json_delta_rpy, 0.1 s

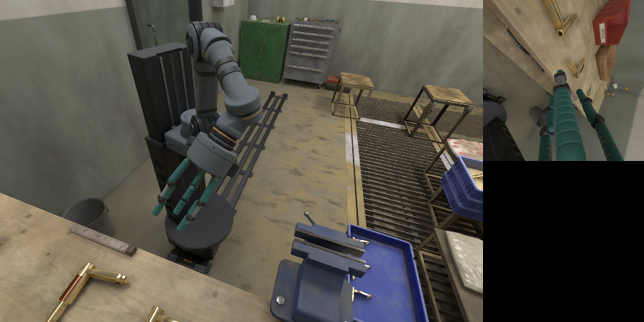R 363 -412 1017, -19 -67 -72, 42 -72 56, 60. Base. Camera 652 -594 1449, -40 65 -64, 83 55 4

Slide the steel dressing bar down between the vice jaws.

{"arm": {"position": {"x": -13.1, "y": -16.3, "z": -3.4}, "rotation": {"roll": 4.0, "pitch": -0.7, "yaw": -1.0}}}
